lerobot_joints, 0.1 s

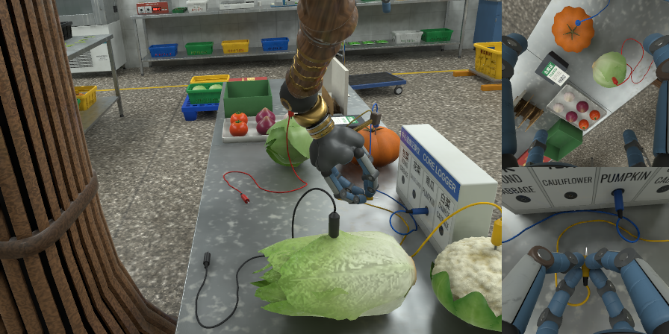R joints 11 89 -130 105 41 -63 -105, 669 22 81, 53 -1 -85, -61 -70 -37, 15, tips 0 -16 176, 13 0 175, 2 19 177, -17 -2 177. L joints 63 97 -80 102 99 -98 130, 665 385 457, 0 0 -100, 0 -100 0, 195, tips 0 110 179, 110 0 179, 0 -110 179, -110 0 179. Torso joints 442. Camera 478 -913 571, -7 91 -41, 100 5 -5
{"right_j1.pos": 11.0, "right_j2.pos": 89.3, "right_j3.pos": -130.3, "right_j4.pos": 105.1, "right_j5.pos": 40.6, "right_j6.pos": -63.4, "right_j7.pos": -105.1, "right_grip.pos": 8, "right_thumb_x.pos": 0.0, "right_thumb_y.pos": -15.6, "right_thumb_z.pos": 176.2, "right_index_x.pos": 13.1, "right_index_y.pos": -0.2, "right_index_z.pos": 175.1, "right_middle_x.pos": 2.4, "right_middle_y.pos": 19.0, "right_middle_z.pos": 176.6, "right_ring_x.pos": -17.2, "right_ring_y.pos": -2.2, "right_ring_z.pos": 176.6, "left_j1.pos": 62.5, "left_j2.pos": 96.8, "left_j3.pos": -80.4, "left_j4.pos": 101.6, "left_j5.pos": 98.6, "left_j6.pos": -97.8, "left_j7.pos": 130.3, "left_grip.pos": 100, "left_thumb_x.pos": 0.0, "left_thumb_y.pos": 109.7, "left_thumb_z.pos": 178.8, "left_index_x.pos": 109.8, "left_index_y.pos": 0.0, "left_index_z.pos": 178.8, "left_middle_x.pos": 0.0, "left_middle_y.pos": -109.7, "left_middle_z.pos": 178.9, "left_ring_x.pos": -109.8, "left_ring_y.pos": 0.0, "left_ring_z.pos": 178.8, "t1.pos": 442.1}

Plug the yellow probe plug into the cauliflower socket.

{"right_j1.pos": 12.0, "right_j2.pos": 87.7, "right_j3.pos": -128.5, "right_j4.pos": 99.6, "right_j5.pos": 40.5, "right_j6.pos": -57.8, "right_j7.pos": -114.6, "right_grip.pos": 7, "right_thumb_x.pos": 0.0, "right_thumb_y.pos": -16.2, "right_thumb_z.pos": 176.8, "right_index_x.pos": 13.3, "right_index_y.pos": -0.2, "right_index_z.pos": 175.0, "right_middle_x.pos": 0.0, "right_middle_y.pos": 16.6, "right_middle_z.pos": 175.5, "right_ring_x.pos": -15.0, "right_ring_y.pos": -0.2, "right_ring_z.pos": 175.8, "left_j1.pos": 62.6, "left_j2.pos": 96.8, "left_j3.pos": -80.4, "left_j4.pos": 101.6, "left_j5.pos": 98.6, "left_j6.pos": -97.8, "left_j7.pos": 130.2, "left_grip.pos": 100, "left_thumb_x.pos": 0.0, "left_thumb_y.pos": 109.7, "left_thumb_z.pos": 178.8, "left_index_x.pos": 109.8, "left_index_y.pos": 0.0, "left_index_z.pos": 178.8, "left_middle_x.pos": 0.0, "left_middle_y.pos": -109.7, "left_middle_z.pos": 178.9, "left_ring_x.pos": -109.8, "left_ring_y.pos": 0.0, "left_ring_z.pos": 178.8, "t1.pos": 442.1}
